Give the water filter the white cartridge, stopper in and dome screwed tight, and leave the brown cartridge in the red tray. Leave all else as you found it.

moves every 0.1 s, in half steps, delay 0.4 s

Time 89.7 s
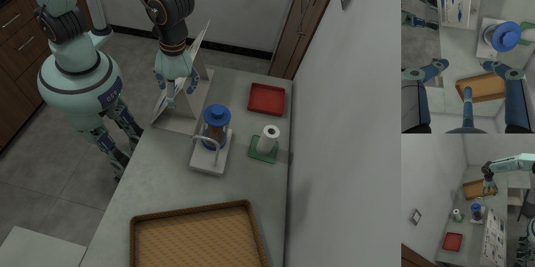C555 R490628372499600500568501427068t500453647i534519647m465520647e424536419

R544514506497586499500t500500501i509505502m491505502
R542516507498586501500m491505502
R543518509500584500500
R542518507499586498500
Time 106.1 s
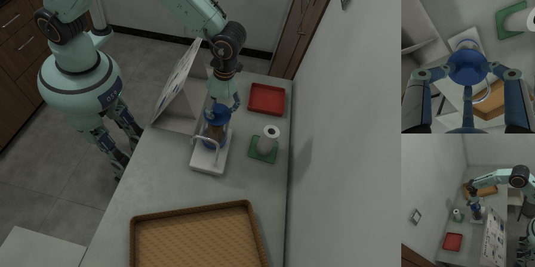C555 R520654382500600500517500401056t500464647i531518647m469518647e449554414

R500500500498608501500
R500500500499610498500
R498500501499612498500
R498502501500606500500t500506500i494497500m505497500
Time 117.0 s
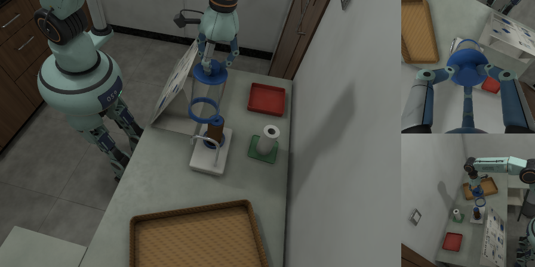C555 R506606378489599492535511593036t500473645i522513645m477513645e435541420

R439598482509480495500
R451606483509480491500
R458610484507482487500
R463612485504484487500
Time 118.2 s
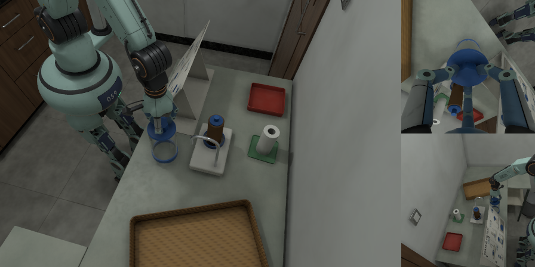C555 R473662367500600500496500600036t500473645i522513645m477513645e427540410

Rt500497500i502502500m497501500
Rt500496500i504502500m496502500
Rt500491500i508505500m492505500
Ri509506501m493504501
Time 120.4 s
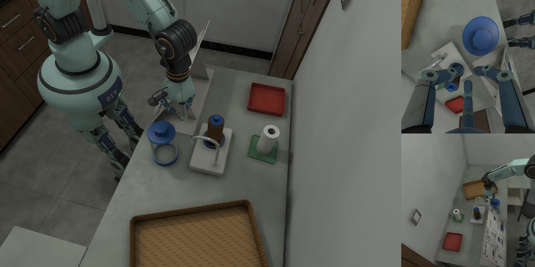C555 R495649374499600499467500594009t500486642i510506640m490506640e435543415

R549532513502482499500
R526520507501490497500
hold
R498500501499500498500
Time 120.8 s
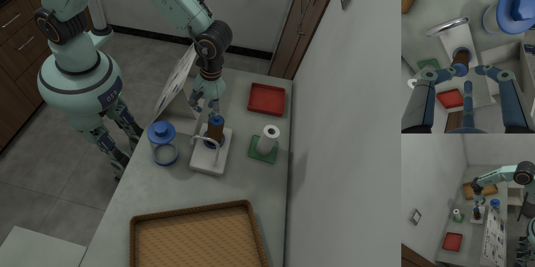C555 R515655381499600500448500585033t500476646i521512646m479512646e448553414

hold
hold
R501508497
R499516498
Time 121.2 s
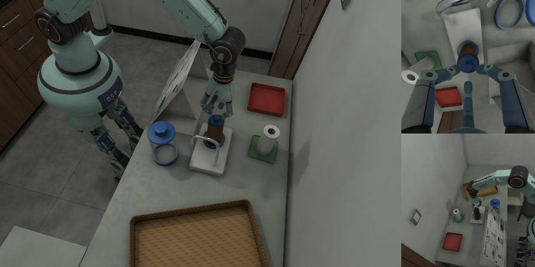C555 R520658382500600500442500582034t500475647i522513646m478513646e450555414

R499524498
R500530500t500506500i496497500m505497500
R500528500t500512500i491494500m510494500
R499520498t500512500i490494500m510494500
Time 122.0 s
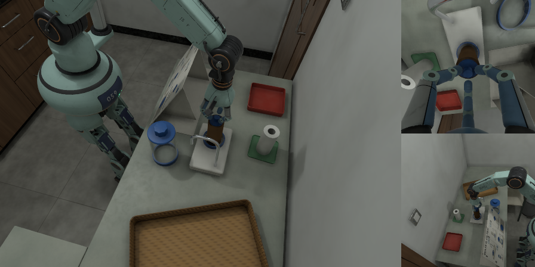C555 R520665382500600500442500582020t500483647i517509647m484509647e452558412

R500500500t500512494i487492492m515491491
R500486500t500511495
R501470502500502500500m514492492
R506456511500510500500t500507497i492496496m510494495
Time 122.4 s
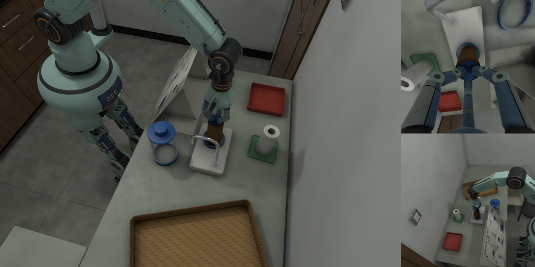C555 R520665381500600500442500582015t500486647i514508646m486508647e452558412

R512452523500518500500
R521472545500530500500
R532504567502542499500
R538544577502544499500t500508496i491495496
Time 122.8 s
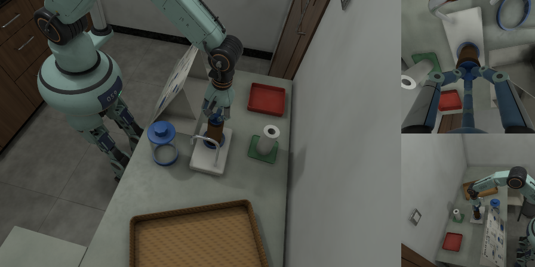C555 R520661382500600500444500583014t500487646i514508646m486508646e451556414

R538576577500542500500t500509496i489494495m512493494
R535594572500540500500t500510495i488493494m513492493
R532600567500538500500i487493493m514491492
R529602559500538500500
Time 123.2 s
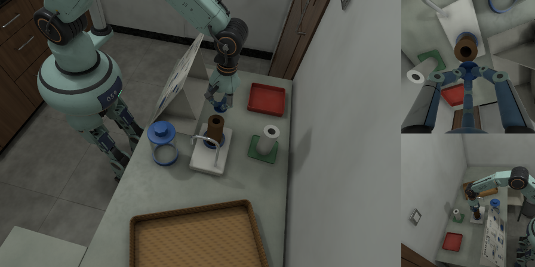C555 R525658393501600500466500594014t500486647i514508646m486508646e454556419

R525602552499536498500
R519586540499530498500
R512566528500524500500
R505536513502514499500
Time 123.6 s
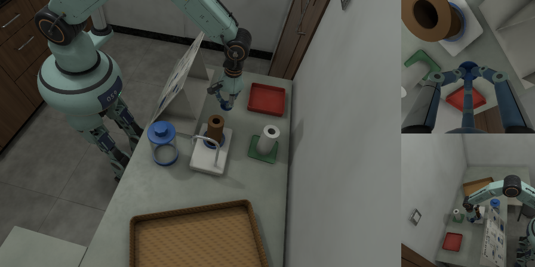C555 R533682410499600500500500600014t500487646i514508646m486508646e465569424

R501512502501504497500t500507497i492496496m510494495
hold
R500498500
hold
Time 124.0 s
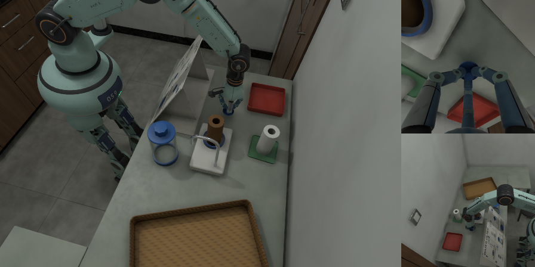C555 R536696416499600500517500599014t500487646i514508646m486508646e471578427

hold
R500504500
R500510500499500503500
R500514500
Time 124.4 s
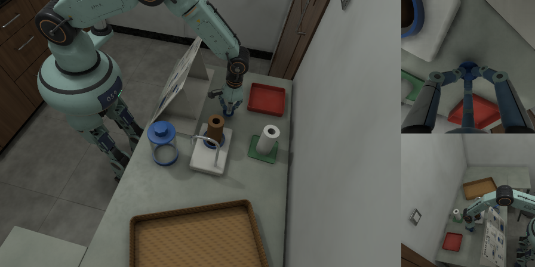C555 R536696417500600500517500598014t500486647i514508646m486508646e471578427

R500516500497500504500
R499514498497500504500
R500510500499500503500t500506497i494497497m508496496
R500504500t500502499i498499499m503498499
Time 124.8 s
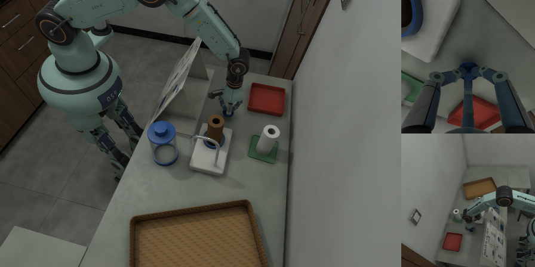C555 R536698417499600500517501598014t500486647i514508646m486508646e471579427

R500500500t500499500i501500500m499500500
R500494500t500497500i502501500m497501500
R500490500t500495500i504502500m496502500
R500492500t500488500i509506500m491505500
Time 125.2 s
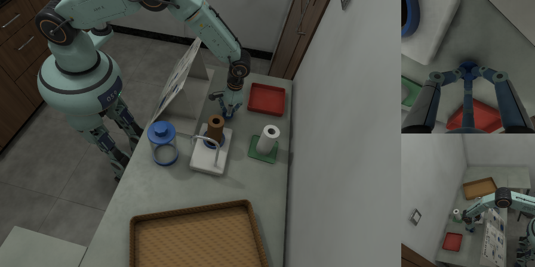C555 R536700416497600499517502598015t500486647i515508646m486509646e473582427

Rt500490500i506504500m493504500
Rt500494500m496502500
hold
R500496500
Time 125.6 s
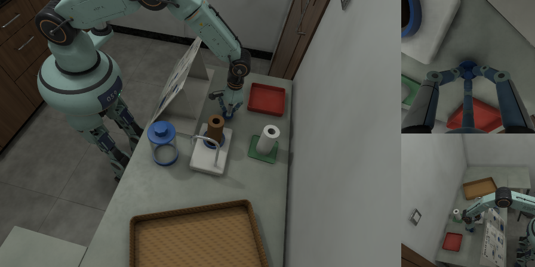C555 R536699416497600499517502598026t500480647i519510646m482511647e472581427

R500480500
R499458498t500494500i505503500m495503500
R496430488496500497500t500483500i516509500m485509500
R492408477494500497500t500483500m484509500
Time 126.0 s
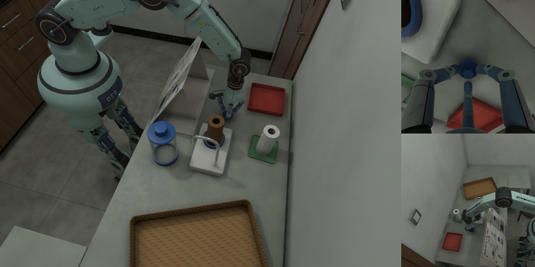C555 R536698416497600499517502598036t500474647i522513646m477513647e472581427

R485398463494502497500i512507500
R480398448493504495500
R471406432495508494500t500498500
R463422420496512493500
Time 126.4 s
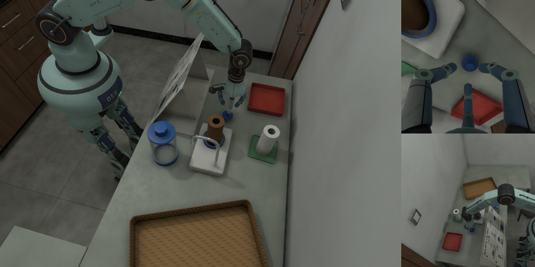C555 R535684414499600496517504598062t500460647i534519647m466519647e467571427

R454448411501520493500
R450474409504526491500
R455496422507524492500
R466508443505520493500
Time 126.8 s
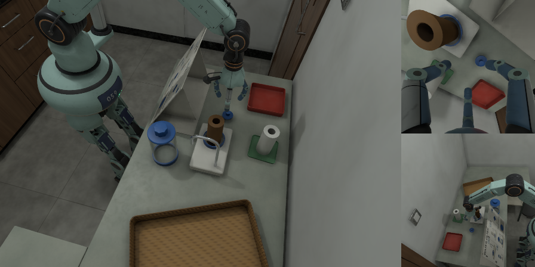C555 R530664399504600492523507597074t500455647i539522646m461522647e455557423

R483508471503512496500
hold
R500500500
hold
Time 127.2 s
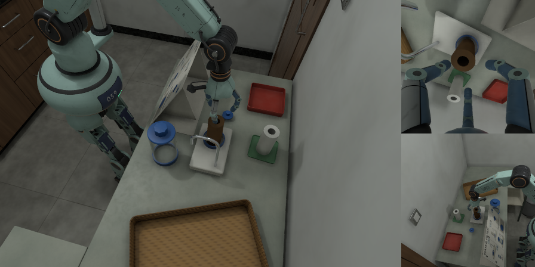C555 R520662383509599495540500592074t500455647i539522646m461522647e448552415

R500502500
R500512500
R500526500
R500538500
R500544500t500506500i495497500m505497500
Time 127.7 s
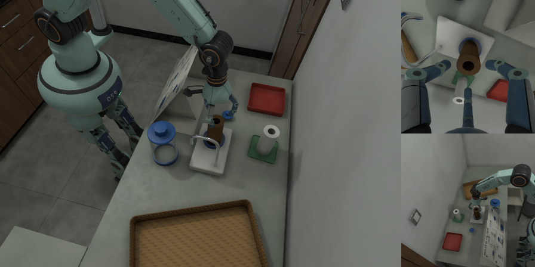C555 R520662382510599496542500591074t500455647i539522646m461522647e448552415

R500540500500502500500t500512500i490494500m511494500
R500532500t500513500i490494500
R500516500t500502499i498499499m503499499
Rt500506498i492496498m508496498
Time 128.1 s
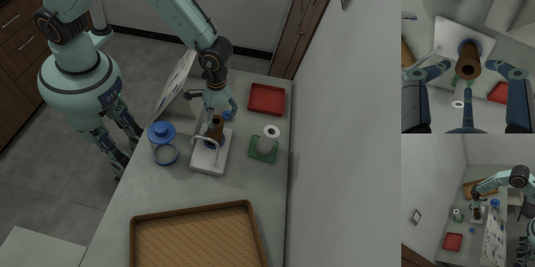C555 R520669382509599496542500591074t500455647i539522646m461522647e450556413

Rt500512496i485492495m515491495
Rt500517495i480488493m520488492
R500498500i481489493
R500486500
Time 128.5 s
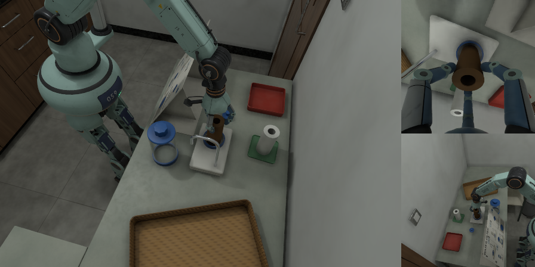C555 R520674382509599495542500591055t500464647i531518646m469518646e452558413

R500472500
R500456500
R503442501500498500500
R509434509500496500500
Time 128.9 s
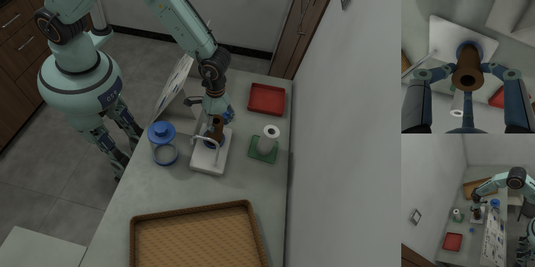C555 R520674382509599496542500591051t500467646i529517646m471516646e452557413

R519434519500492500500
R542450541501488502500
R564470563501484502500
R581496577500482500500
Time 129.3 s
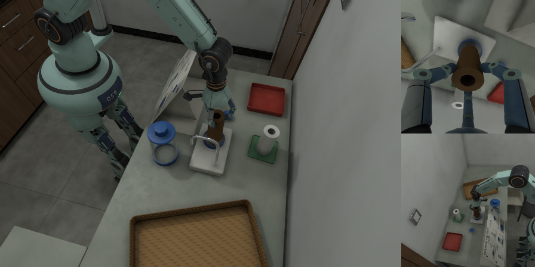C555 R520661382510599496541500591051t500467646i529517646m471516646e448552415

R587512585500484500500
R588522587500484500500
R588524587499484498500
R588528587501484497500
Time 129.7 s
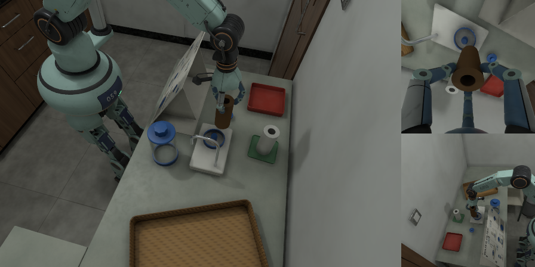C555 R531654393509600497532500595051t500467646i529517646m471516646e452555421

R587532585502484499500
R586538584502484499500
R578542577501484497500
R561542561501486497500
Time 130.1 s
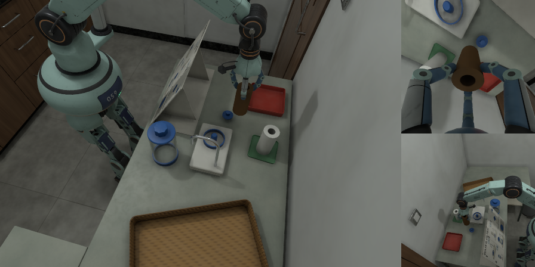C555 R550659412509600497520501598050t500467646i529517646m471516646e465568428

R544538542499490498500
R525522523
R508506507501498497500
R500498500
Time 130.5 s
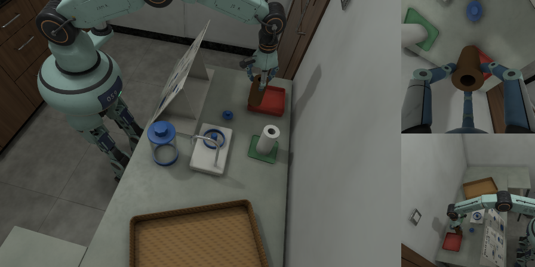C555 R568668431509600499507500600050t500467646i529517646m471516646e477591436

hold
R500502500
R500508500
R497518499499500503500
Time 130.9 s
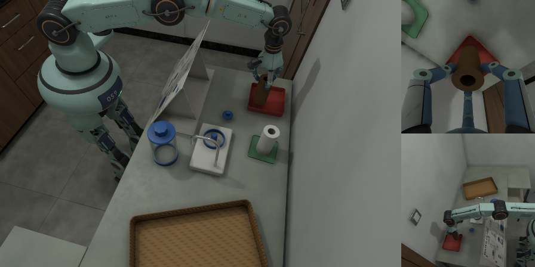C555 R572671434510599499505500600050t500467646i529517646m471516646e479598437

R496528500
R496532502
R496528502
R498524501499500503500
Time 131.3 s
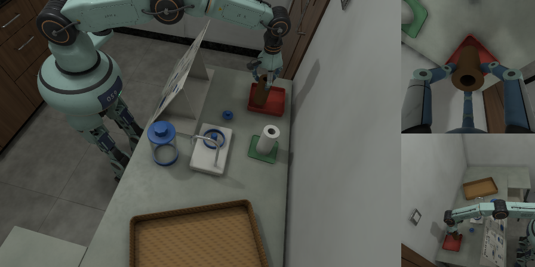C555 R572672434510599499505500600050t500467646i529517646m471516646e479599437

R498516501
R500512500500500500500t500512496i486492495m514492495
Rt500504499i495497499m505497499
Rt500499500i501501500m499500500
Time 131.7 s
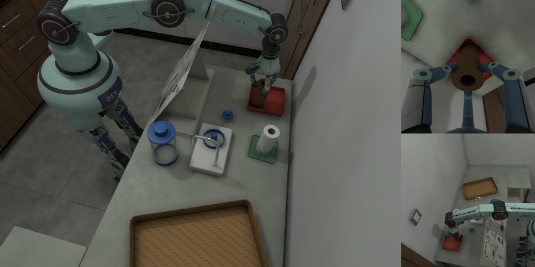C555 R571679434508600499505501600050t500467646i529517646m471516646e480602438

Rt500497500i502502500m497502500
Rt500495500i504503500m496502500
Rt500489500i509506500m490506500
Rt500491500i508504500m492505500
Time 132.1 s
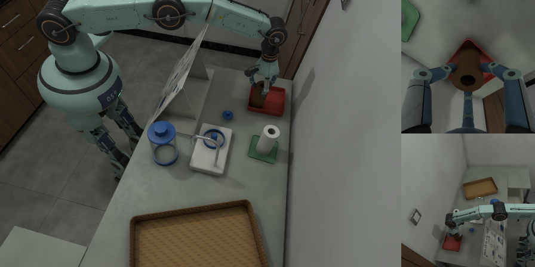C555 R571680434508600499505501600052t500466646i530517646m471517646e480602437

Rt500495500i505503500
hold
Ri500500501m499500501
hold
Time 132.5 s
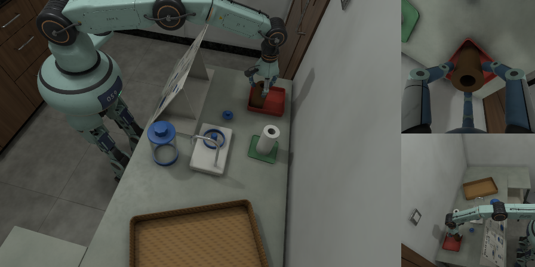C555 R571681434508600499505501600067t500458646i536521646m465520646e480603437

hold
R500482500
R500462500499502498500
R501440493501508497500
R499428480500514496500
R497434452499526494500
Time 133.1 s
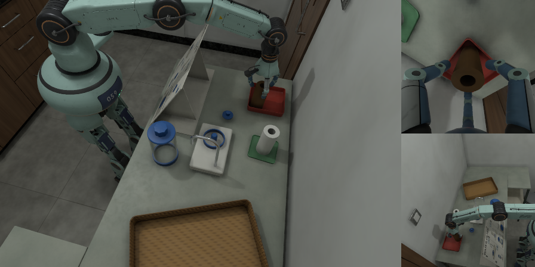C555 R571681434508600499505501600074t500455646i539522647m461522647e480602437

R497448425501538493500
R497470398503542492500
R497488382502542490500
R496500376502542490500
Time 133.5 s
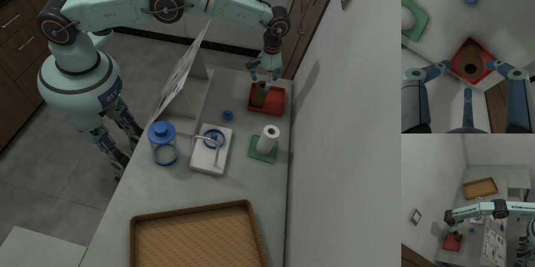C555 R571666429512599497516501599074t500455646i539522647m461522647e477592435

R496508376503542489500
R498518379503542489500
R497522386503542489500
R498528409503536489500
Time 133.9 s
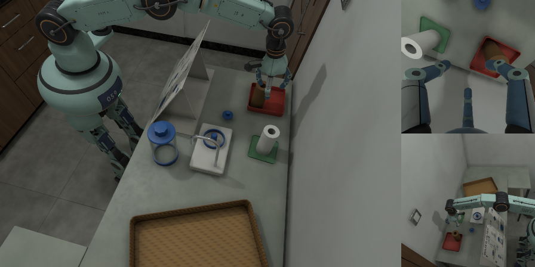C555 R570662408516599495543497590074t500455646i539522647m461522647e475589424

R499528437504528491500
R500516466502516495500
R501506488
hold
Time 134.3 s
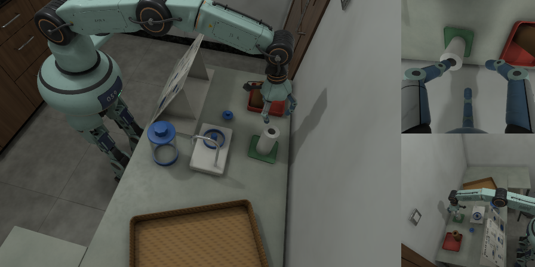C555 R570666380523597492570489570074t500455646i539522647m461522647e474596413

hold
R499510503
R498520501
R500530500
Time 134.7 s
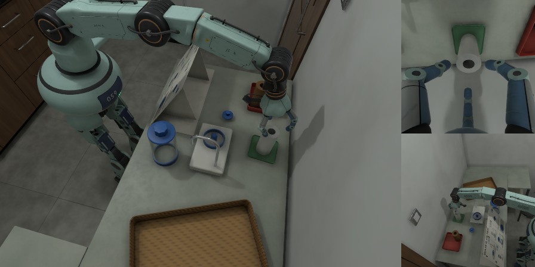C555 R570669376524597491575487565074t500455646i539522647m461522647e474598410

R501536502
R499540503
R498538501t500506500i495497500m505497500
R500530500t500512500i489494500m511494500
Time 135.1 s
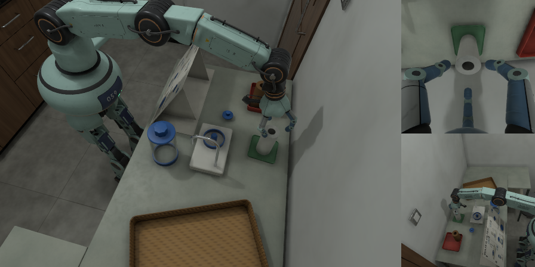C555 R570671376524597491575487565074t500455646i539522647m461522647e474599410

R500524500t500512500i489494500m511494500
Rt500502500i497498499m503499499
Rt500506498i492495497m509495497
Rt500512496i485490494m517490493
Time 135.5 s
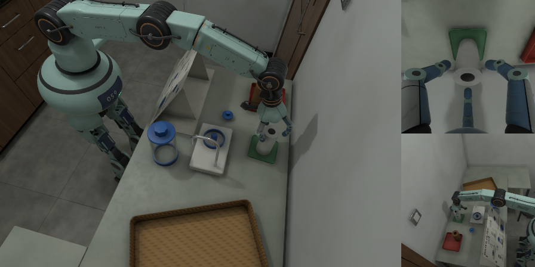C555 R570680376524597491575487565069t500458646i537521647m463521647e474602410

R500502500t500516495i480488492m521488492
R500498500
R500486500500504500500i481490493m519489493
R496468500500510500500
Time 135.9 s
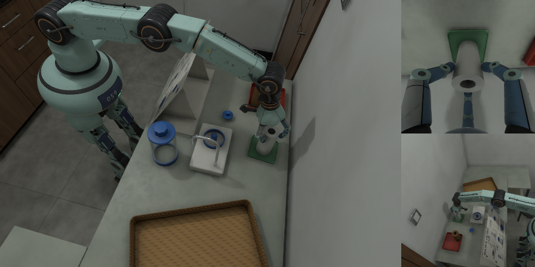C555 R570682377524597491575487565054t500465646i530517646m469518646e475603410

R478446505501524502500m518489493
R456430507502540504500
R429434510504556503500
R403446512502564504500
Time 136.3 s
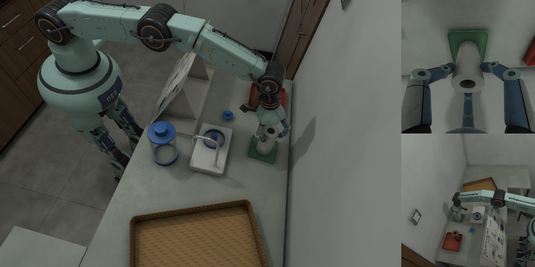C555 R570680377524597491576487563053t500465646i530516646m470517646e474600411

R387460513499566503500
R381472514499566503500
R382486516499566503500
R388496515498566501500
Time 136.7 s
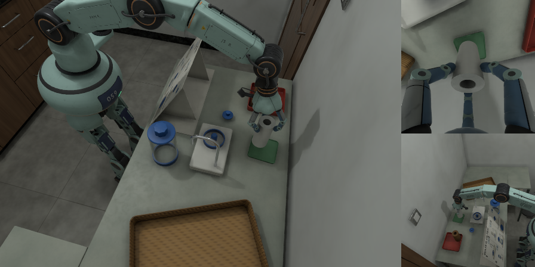C555 R558667378519597485593487534053t500465646i530516646m470517646e466576414

R409506511496556500500
R434514507496546500500t500515495m517488493
R466512504498526501500
hold
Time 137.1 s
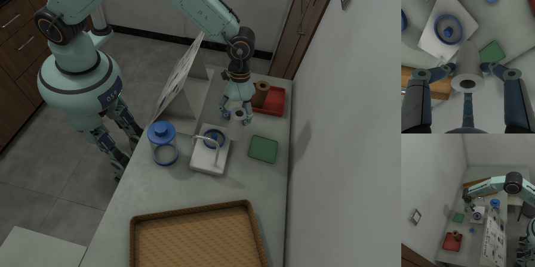C555 R532662381509597478598488486053t500465646i530516646m470517646e454556419

hold
R500500500501500502500
hold
R500502500
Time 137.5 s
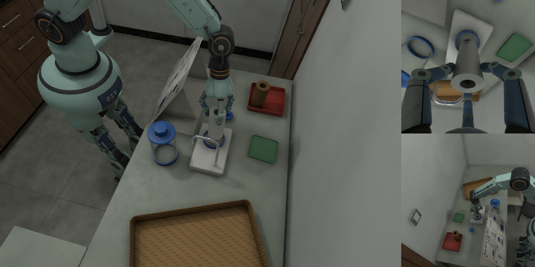C555 R520664382503597474591486460052t500465646i530516646m470517646e451553420

R500508500501500502500
R502514499504500503500
R502522499504500503500
R502528499503500501500
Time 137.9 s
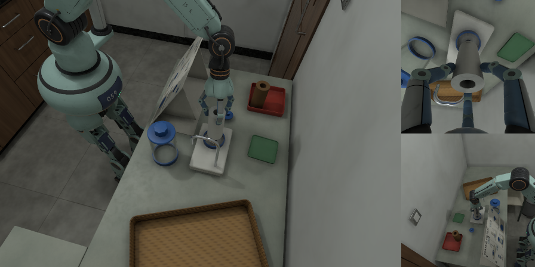C555 R520664382502597474591487460052t500465646i530516646m470517646e451553420

R500534500
R500534500
R500530500
R500524500
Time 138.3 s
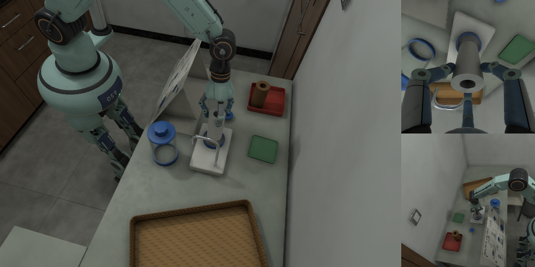C555 R520669382501597477591489459052t500465646i530516646m470517646e453556419

R500512500
hold
hold
Rt500512497i486493496m513491496
